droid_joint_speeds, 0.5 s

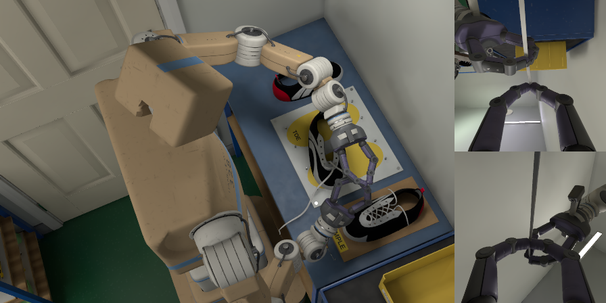R joints 1 20 -51 85 45 42 -29, 418 -154 279, 77 33 55, -60 67 44, 0, tips 0 -7 131, 0 5 131. L joints 63 5 -69 73 -38 11 -38, 415 -172 320, -1 -95 -30, 100 -1 0, 0, tips 0 6 146, 0 -7 147. Torso joints 620. Base. Camera 51 -580 1660, 5 43 -90, 92 -37 -12

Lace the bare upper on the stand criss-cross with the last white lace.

[0.00, 0.00, 0.00, 0.00, 0.00, 0.00, 0.00, 1.00, 0.000, 0.000, 0.000, 0.000, 0.000, 0.000, 0.00, 0.00, 0.00, 0.00, 0.00, 0.00, 0.00, 0.84, 0.000, 0.018, 0.002, 0.000, -0.022, 0.003, 0.000, 0.000, 0.000, 0.000]
